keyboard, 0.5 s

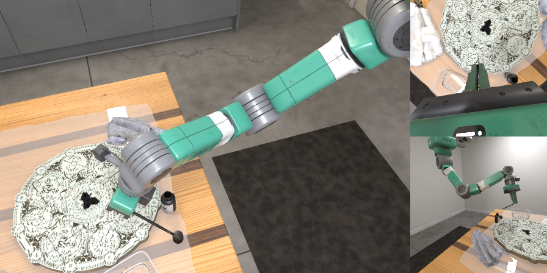R -179 724 390, -39 92 10, 29 1 96, 4. Base. Camera 884, 1 78 63, 100 -1 0

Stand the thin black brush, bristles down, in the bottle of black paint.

> d21 r58 w29 i5 q1 j18 x4
